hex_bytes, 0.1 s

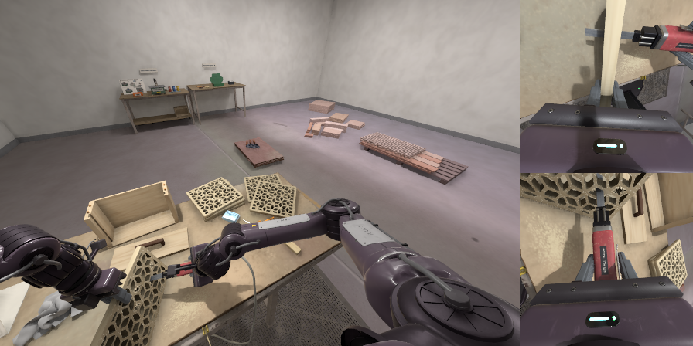R -230 606 308, -55 77 33, -25 -53 81, 43. L -385 569 195, 21 98 4, 97 -21 14, 18. Base. Camera 730, 0 57 82, 100 0 0

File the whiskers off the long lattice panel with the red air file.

8057FB7FF6E37E6724B41800800800800800800FFF800800800
